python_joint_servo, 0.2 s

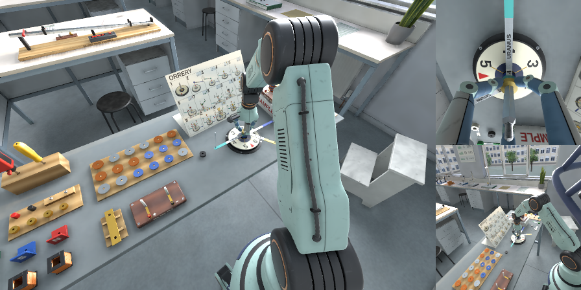R joints 29 37 95 3 43 1, 457 -261 915, -1 -2 -100, 86 -52 0, 24, tips 0 -18 145, 18 10 145, -18 10 146. Torso joints 294. Base. Camera 34 168 1540, 52 -35 -78, -55 -84 0
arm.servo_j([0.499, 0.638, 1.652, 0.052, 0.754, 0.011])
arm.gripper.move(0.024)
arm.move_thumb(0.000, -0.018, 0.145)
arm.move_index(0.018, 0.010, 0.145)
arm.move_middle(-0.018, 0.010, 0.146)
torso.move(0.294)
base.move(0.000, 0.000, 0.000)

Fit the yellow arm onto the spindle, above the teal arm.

arm.servo_j([0.499, 0.639, 1.653, 0.052, 0.750, 0.011])
arm.gripper.move(0.010)
arm.move_thumb(0.000, -0.019, 0.145)
arm.move_index(0.018, 0.009, 0.145)
arm.move_middle(-0.017, 0.010, 0.146)
